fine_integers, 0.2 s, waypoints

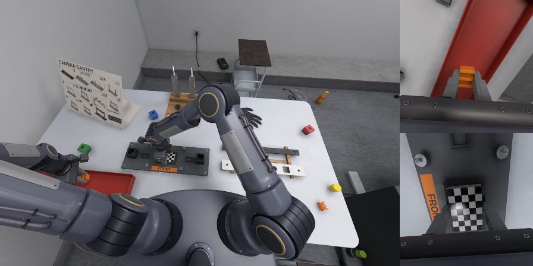R 371 175 30, 0 0 -100, 100 -9 0, 57. L 242 504 98, 0 0 -100, -97 -26 0, 23. Base. Head 0 58. Camera 41 3 786, 53 0 -85, 0 -100 0
37148,17534,3015,-23193,-21187,7,5692,24221,50417,9827,24868,-19133,41,2314,0,0,0,19,10110

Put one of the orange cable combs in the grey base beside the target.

37136,17520,2870,-23192,-21186,23,6465,24231,50432,9826,24866,-19131,41,1046,4,-5,1,24,10088
